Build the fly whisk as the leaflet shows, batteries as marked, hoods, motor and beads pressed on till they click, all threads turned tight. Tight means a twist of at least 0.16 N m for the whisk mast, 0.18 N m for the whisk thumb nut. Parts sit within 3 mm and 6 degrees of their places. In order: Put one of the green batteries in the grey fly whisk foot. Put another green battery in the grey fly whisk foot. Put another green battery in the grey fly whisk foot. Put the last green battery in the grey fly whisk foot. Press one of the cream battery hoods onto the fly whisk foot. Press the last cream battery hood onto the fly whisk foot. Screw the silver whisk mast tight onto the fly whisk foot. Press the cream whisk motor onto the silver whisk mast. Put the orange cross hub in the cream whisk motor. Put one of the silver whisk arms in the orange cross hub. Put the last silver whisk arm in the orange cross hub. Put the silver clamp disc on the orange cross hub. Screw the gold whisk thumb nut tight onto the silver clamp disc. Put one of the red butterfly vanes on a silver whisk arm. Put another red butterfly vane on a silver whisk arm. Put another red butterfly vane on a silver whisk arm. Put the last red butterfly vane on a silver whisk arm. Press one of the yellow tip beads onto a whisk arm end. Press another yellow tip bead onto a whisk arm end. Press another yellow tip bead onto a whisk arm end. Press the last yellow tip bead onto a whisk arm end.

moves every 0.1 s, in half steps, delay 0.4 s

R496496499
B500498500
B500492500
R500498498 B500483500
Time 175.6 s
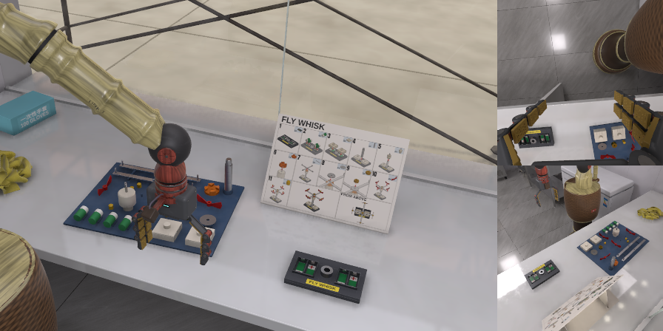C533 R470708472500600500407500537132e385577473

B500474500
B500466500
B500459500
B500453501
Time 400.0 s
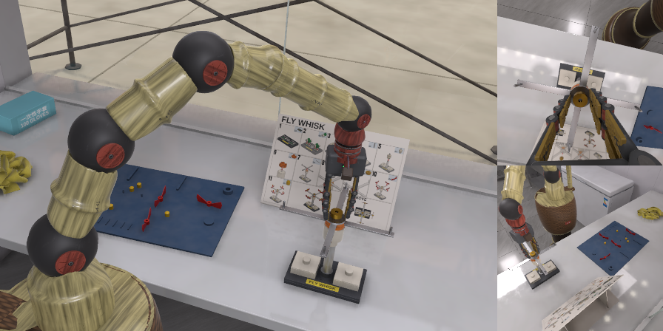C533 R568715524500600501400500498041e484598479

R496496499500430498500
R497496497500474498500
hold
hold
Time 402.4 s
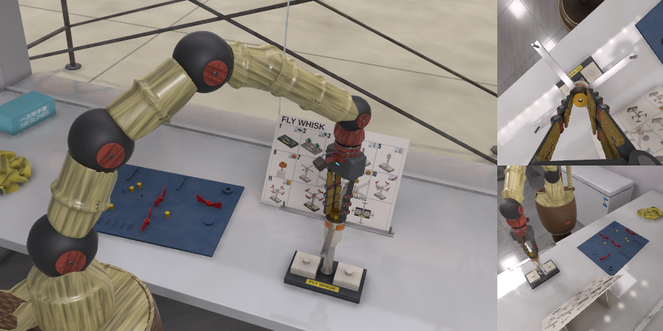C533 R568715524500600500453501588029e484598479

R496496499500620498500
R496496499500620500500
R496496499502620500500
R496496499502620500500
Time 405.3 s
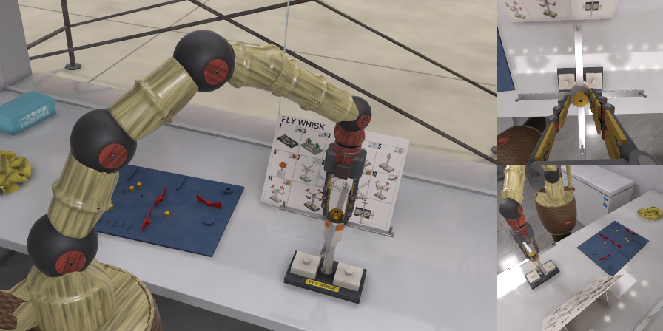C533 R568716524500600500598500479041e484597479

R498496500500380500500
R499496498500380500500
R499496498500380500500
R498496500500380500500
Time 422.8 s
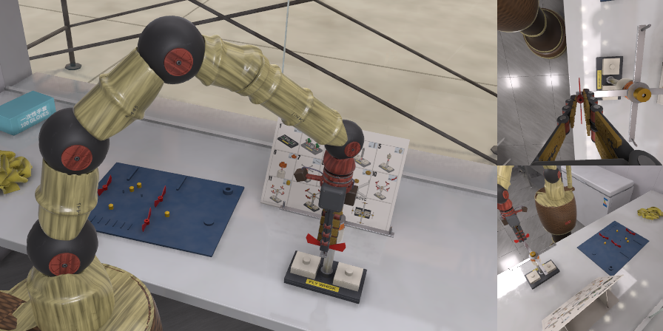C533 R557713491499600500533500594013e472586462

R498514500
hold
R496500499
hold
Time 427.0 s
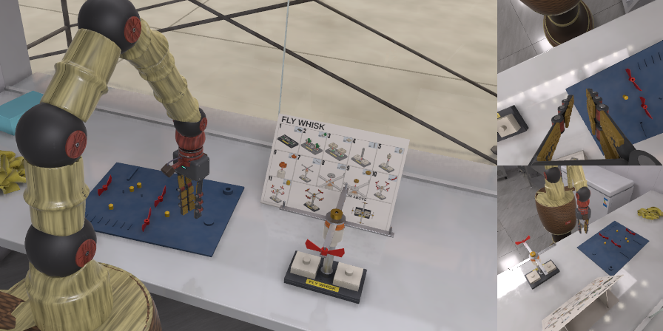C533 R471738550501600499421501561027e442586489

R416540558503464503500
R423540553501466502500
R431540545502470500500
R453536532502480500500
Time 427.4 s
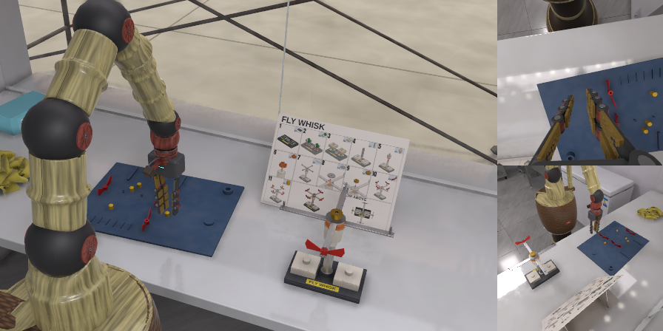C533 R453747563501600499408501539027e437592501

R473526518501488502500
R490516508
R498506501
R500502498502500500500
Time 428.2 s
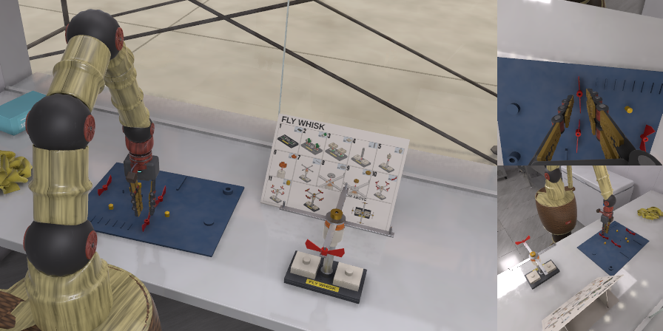C533 R435760575500600499401500513027e428602516

R503496497
R505496495
hold
R505498497
R502498499
hold
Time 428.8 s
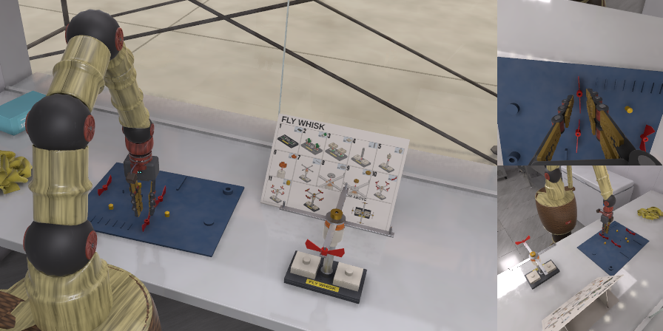C533 R435760575500600500401500513027e428603516

hold
R500510498
R500530500
R500542500
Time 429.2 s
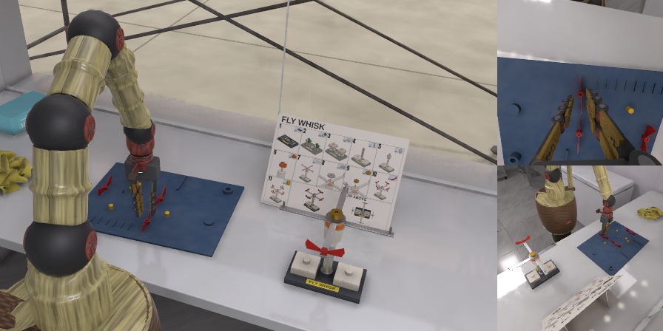C533 R435760575500600500401500513027e428603516

R500538502
R500524498
R501512496502498500500
hold
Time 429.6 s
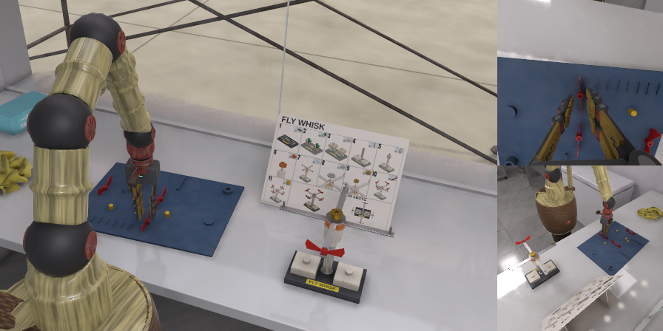C533 R435764575500600500401500513028e429605518

hold
hold
R500498498500500500481
hold
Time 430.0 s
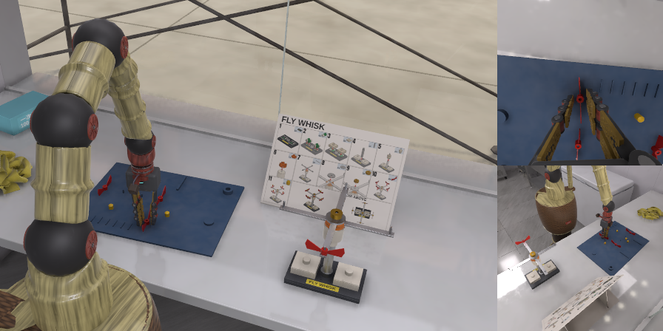C533 R435770576500600500401500512027e429609521

hold
hold
hold
hold
hold
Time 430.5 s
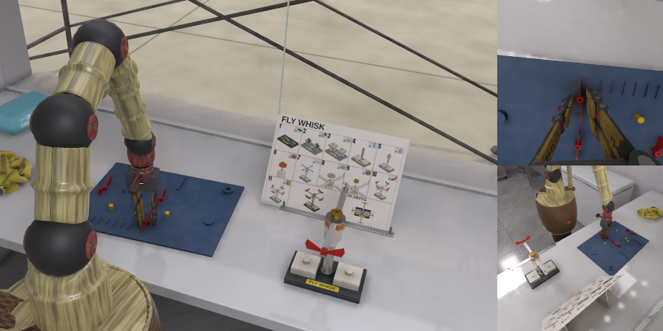C533 R435770576500600500401500512027e429609521

hold
hold
hold
hold
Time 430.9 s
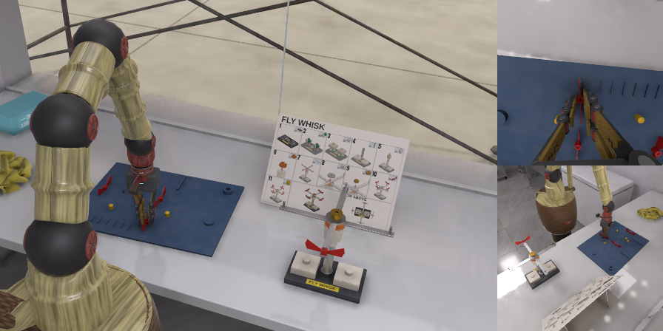C533 R435770576500600500401500512014e429609521

hold
R505476497
R512456495500502500500
R537438484
R565434471500504500500
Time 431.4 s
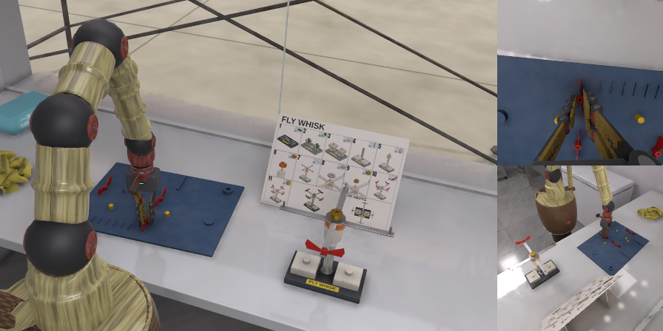C533 R435770576500600500401500512013e429609521

R585434463500506500500
R592438461500506500500
R592440461498506500500
R594440461498506500500
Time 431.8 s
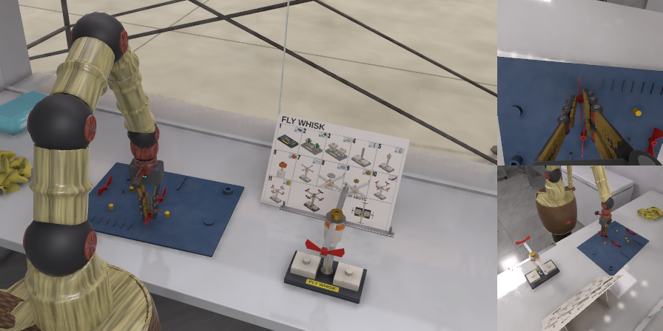C533 R440761574500600500401500513013e430604517

R594442459499506498500
R594440461499506498500
R594440461499506498500
R594442459498504500500
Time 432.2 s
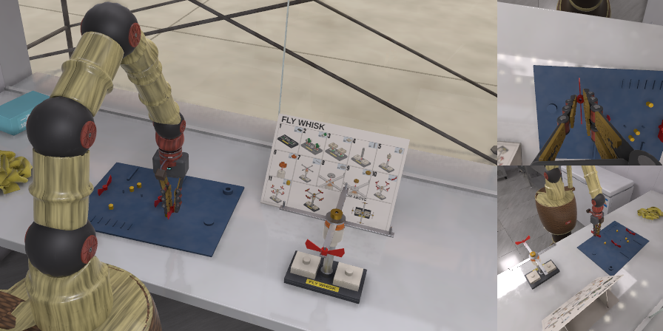C533 R459748566499600501402499518013e439595505

R596442460498504500500
R596440462499506498500
R594440461499506498500
R594440461499506498500
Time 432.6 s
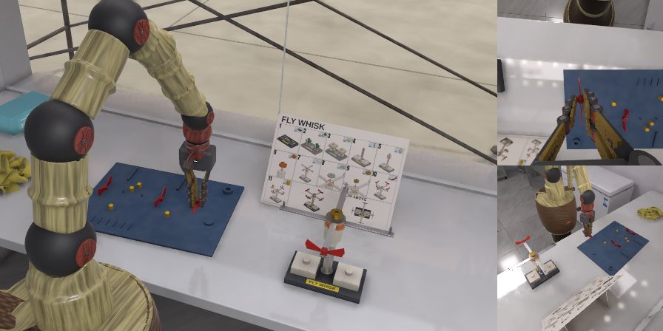C533 R479736558499600501402499522013e445589495

R594440461498506500500
R594440461498506500500
R596442462499506498500
R596446462499506498500
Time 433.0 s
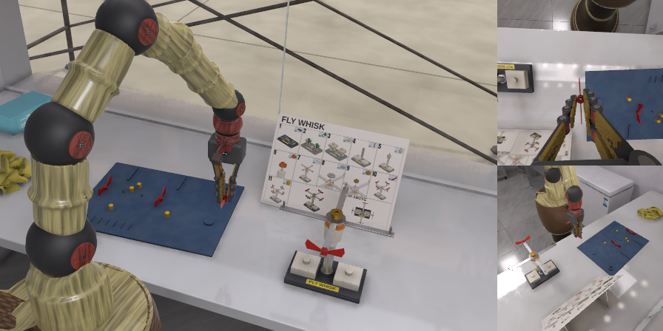C533 R498724550499600501403499526013e450585487

R592456461499506498500
R587470464500506498500
R562492472
R535510484
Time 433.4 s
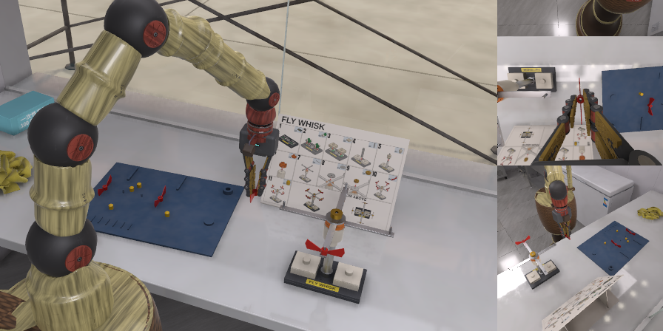C533 R519713542499600501405499530013e456583481

R512514495
R500508498
hold
hold
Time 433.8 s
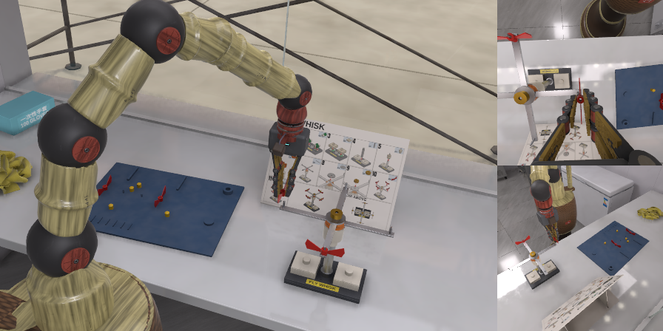C533 R535709536499600501406499533013e463585478

hold
hold
R498498500
hold
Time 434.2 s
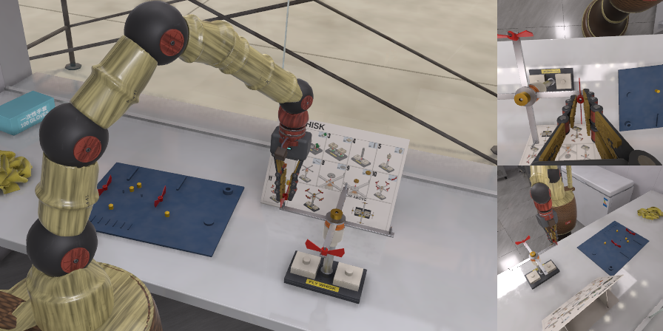C533 R536711536500600501406500533013e464586479

R496496499
R494496501
hold
hold
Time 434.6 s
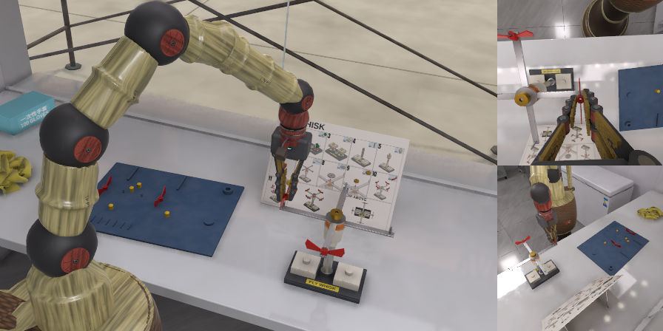C533 R536711535500600501406500533013e464586479

hold
R498506500
R498514500498500500500
R496514499
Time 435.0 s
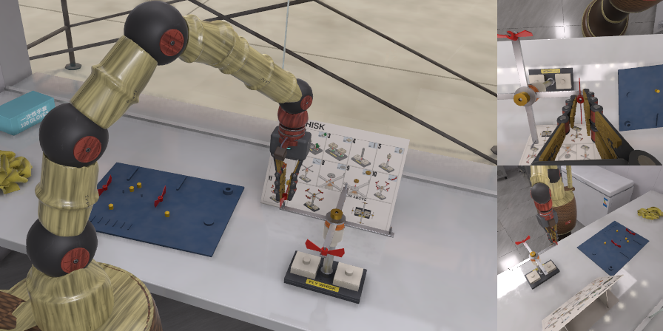C533 R535711536500600501406500533013e464586479

R496506499
R496502499
hold
hold
hold
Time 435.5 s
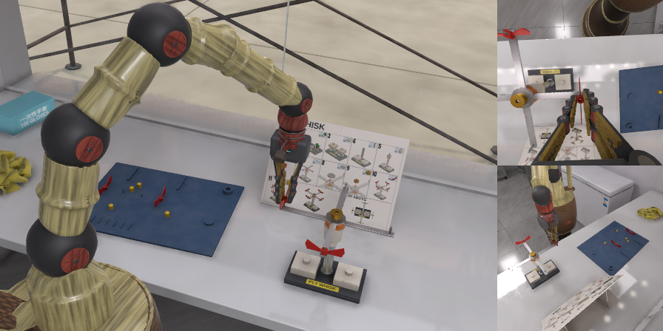C533 R535714536500600500406500533013e465587480

R498508500
R498518500
R499520498
R499514498
R497506497
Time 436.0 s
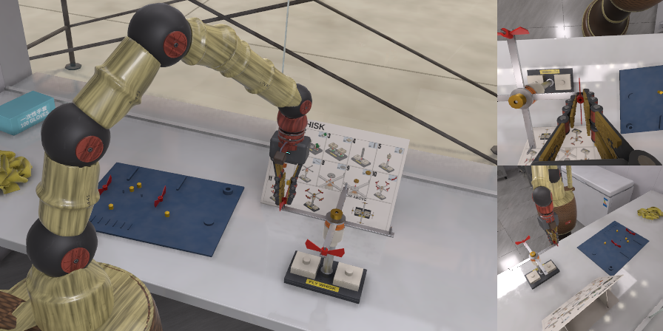C533 R535714536500600500406500533013e465587480

hold
hold
R496498499500500500511
hold
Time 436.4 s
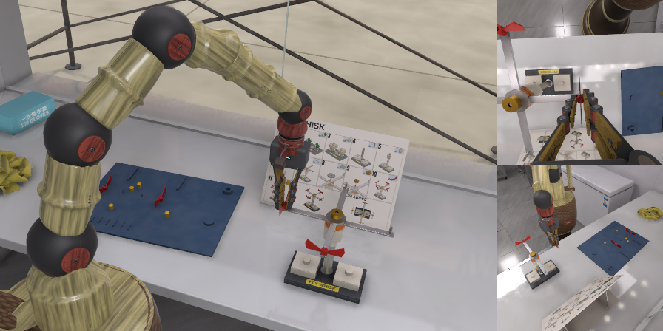C533 R535719536500600500406500533013e467589482

hold
hold
R498498500
hold
hold
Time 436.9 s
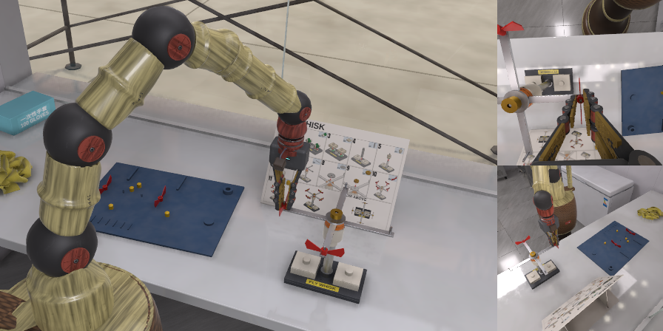C533 R535719536500600500406500533014e467589482

hold
hold
hold
R497496497
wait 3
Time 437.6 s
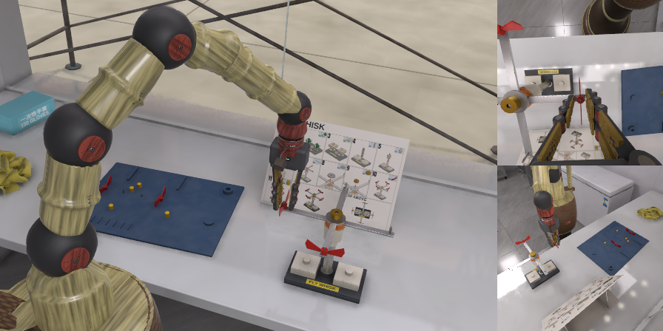C533 R535719536500600500406500533025e467589482

R498474500
R494454501500500500503
R477442511
R452452521
R428474540
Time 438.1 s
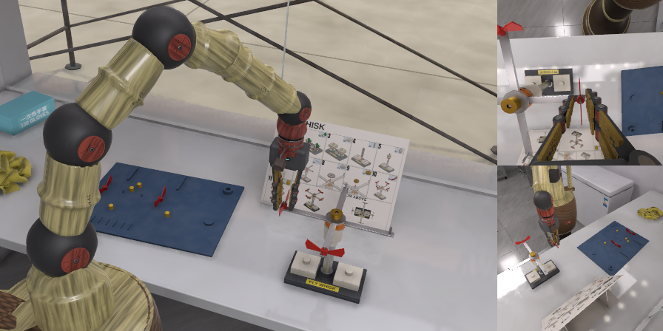C533 R535719536500600500406500533025e467589482

R411502550500498500500
R405520553
R405526551500498502500
R407528551
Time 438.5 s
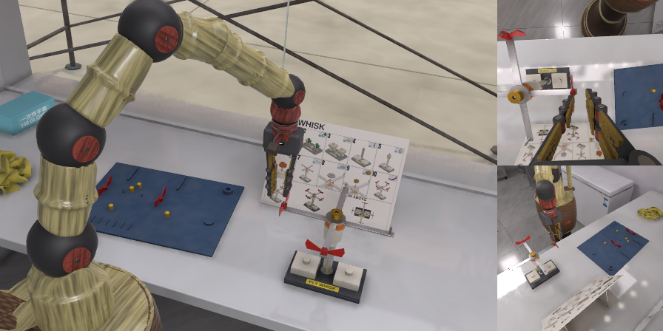C533 R529709539500600500406500533025e461585479

R405530551501498502500
R405532551
R407530551502498500500
R407530551
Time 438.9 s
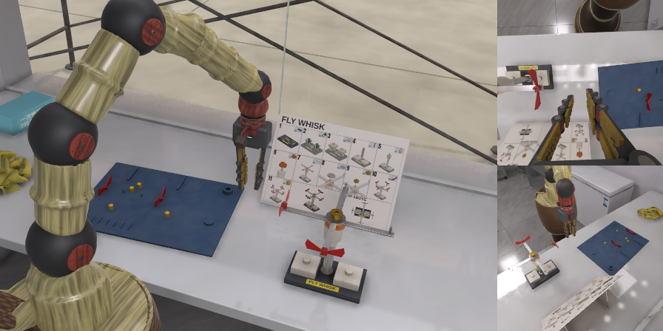C533 R510713551500600499405501532027e454584483

R407532551
R409532552501498502500
R409530552
R409530552
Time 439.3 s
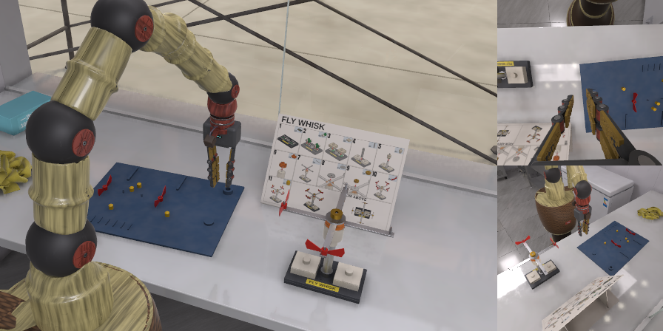C533 R490720562501600499405501531027e448585489

R409530552502498500500
R409530552
R409532552501498502500
R409532552
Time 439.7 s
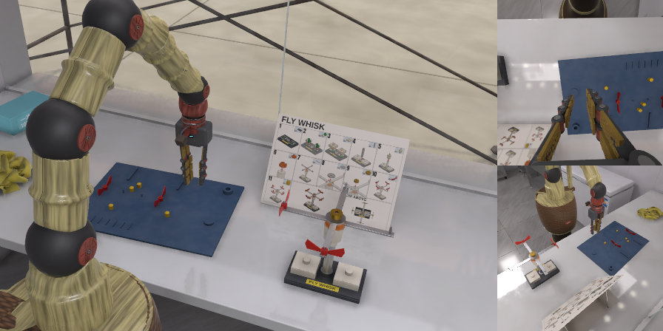C533 R471727573500600499405501530027e442588497

R411530550501498502500
R411530552
R409530552
R409530552502498500500
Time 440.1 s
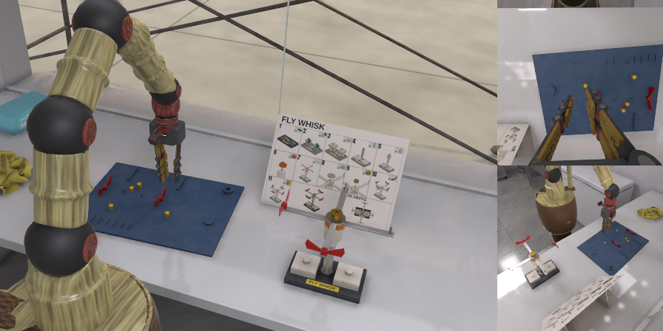C533 R451735584501600499404501529027e435593507

R409530552
R409530552503498503500
R411530552503498503500
R411528552
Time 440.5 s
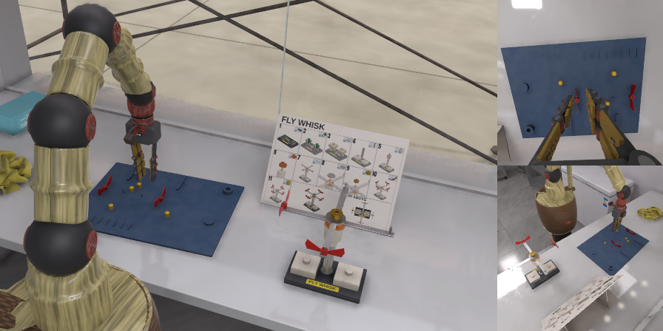C533 R432742596501600499404501528027e427600516

R411530550501498502500
R416532547
R428534542
R450530529502498500500
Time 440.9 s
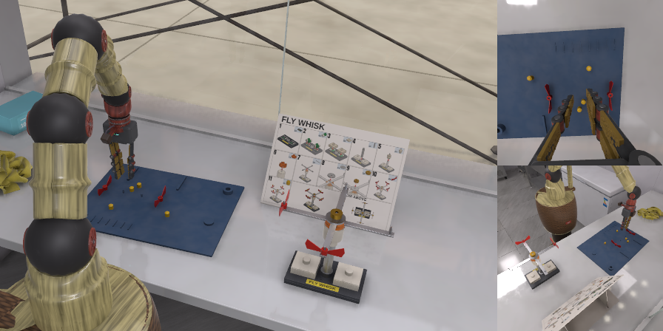C533 R413749607501600499404501527027e417608525

R471522516
R488510507
R498504500
R502500499
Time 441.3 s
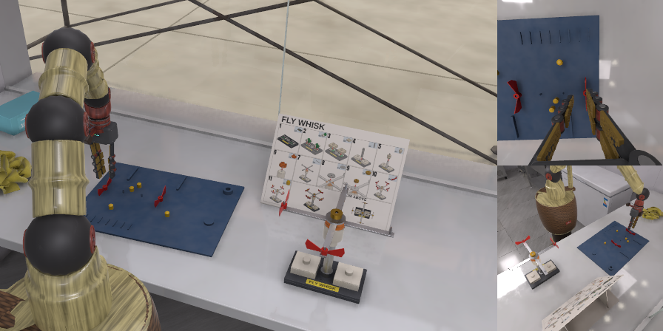C533 R396756617500600499403501526028e408619534

R502498499
hold
hold
hold
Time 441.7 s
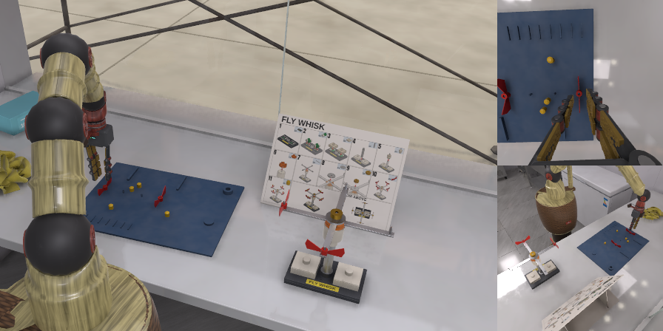C533 R393760618500600500403501525027e406623536

hold
R503496497
R505496497
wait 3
R501518496
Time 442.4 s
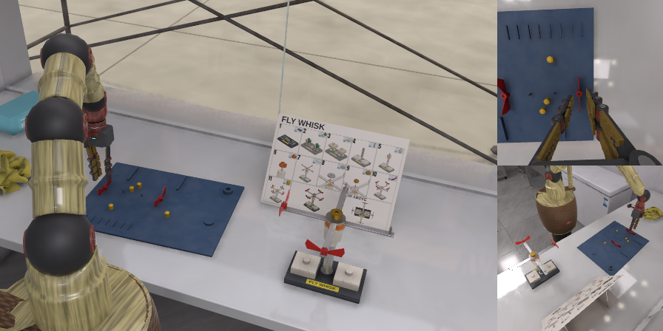C533 R393760618500600500403500525027e406623536

R503538497
R503546497
R502536499
R501522496
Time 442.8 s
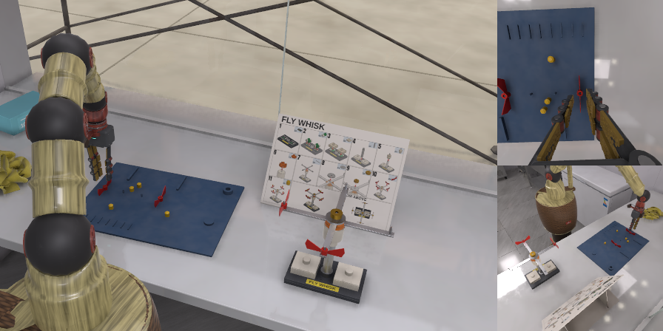C533 R394760618500600500403500525027e406623536

R501510496
hold
hold
R501496496500502500481
